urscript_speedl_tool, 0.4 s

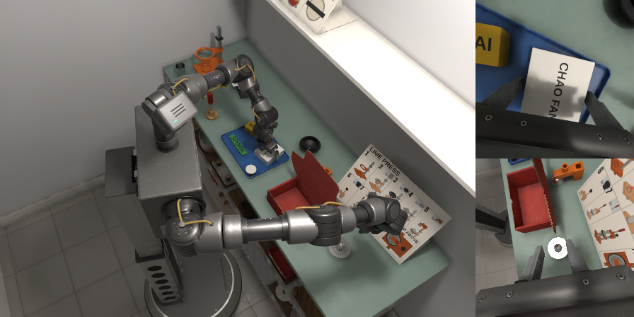R 444 1271 624, -24 87 43, 88 0 48, 39. L 152 1501 1117, 19 97 17, 65 0 -76, 110. Base. Camera 1531, 0 81 58, 100 0 0

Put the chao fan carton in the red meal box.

speedl(in_tool([0.000, 0.000, 0.000, 0.00, 0.00, 0.00]), a=5) # right
rq_move(164) # right
speedl(in_tool([-0.003, -0.001, 0.007, 0.00, 0.00, 0.00]), a=5) # left
rq_move(0) # left
set_base([0.000, 0.000, 0.000])
